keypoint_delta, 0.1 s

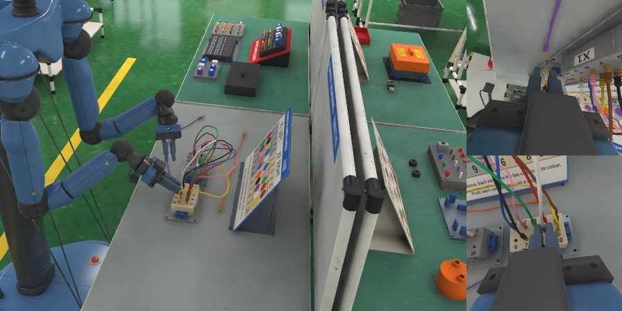R -126 1096 1403, 82 56 -10, -12 0 -99, 9. L -171 1111 1597, 14 77 -62, 97 0 23, 16. Base. Camera 1189, 3 56 83, 100 -6 0

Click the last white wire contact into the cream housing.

R498504499499499493501499510 L500500500 B500500500
